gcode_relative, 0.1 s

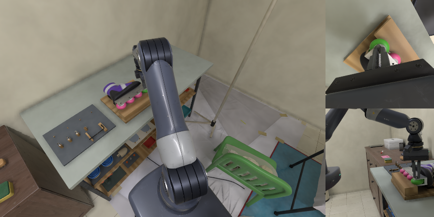R 625 -149 99, 0 -1 -100, -98 21 0, 8. Base. Camera -5 142 720, 52 -36 -78, -55 -83 1

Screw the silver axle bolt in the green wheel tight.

G91 G1 X0.0 Y0.0 Z-0.3 A0.2 B0.0 C-11.9 S0.0
